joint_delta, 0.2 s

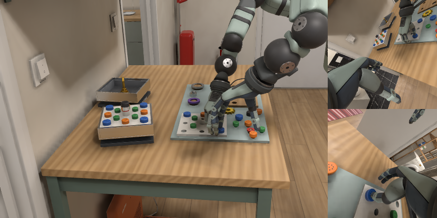R joints 110 2 49 93 15 -2 -62, 468 102 41, -1 -1 -100, 36 93 -1, 36, tips 13 15 104, 20 63 105, 5 64 105, -9 33 55. L joints 143 0 -59 124 -68 -7 -49, 415 340 182, 1 0 -100, -90 44 -1, 81, tips 13 10 103, 18 -89 104, 3 -89 105, -11 -90 102. Torso joints 733. Base. Camera 439 1123 563, 17 -90 -40, -98 -16 -5

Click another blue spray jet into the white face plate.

R484495492489492505492499t500500500i500500500m500500500r500500500 L498501501497500500503500 B500500500
